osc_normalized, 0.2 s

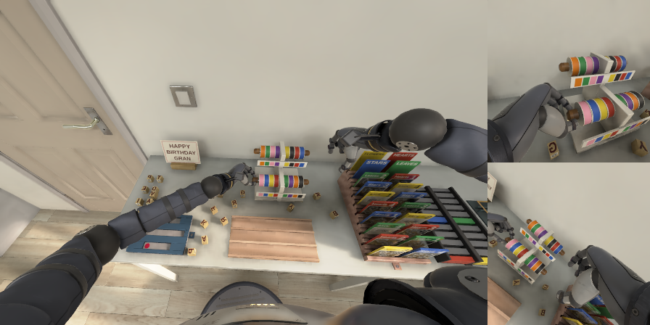R 436 -326 1107, 0 0 -100, 100 -1 0, 37, tips 15 11 124, 15 82 125, 6 44 74, -10 40 66, -21 39 59. L 542 -106 891, -2 -68 -74, -98 17 -13, 9, tips 15 -29 124, 15 -62 125, 6 -45 63, -10 -43 56, -22 -41 51. Base. Camera 126 -10 1507, 64 -8 -77, -13 -99 0

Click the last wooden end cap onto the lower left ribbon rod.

[0.000, 0.000, 0.000, 0.000, 0.000, 0.000, 0.25, 0.000, 0.000, 0.000, 0.000, 0.000, 0.000, 0.000, 0.000, 0.000, 0.000, 0.000, 0.000, 0.000, 0.000, 0.000, 0.001, -0.008, 0.002, 0.000, 0.000, 0.000, 1.00, 0.007, -0.094, -0.044, 0.019, 0.088, -0.044, 0.000, 0.000, 0.000, 0.000, 0.000, 0.000, 0.000, 0.000, 0.000, 0.000, 0.000, 0.000]
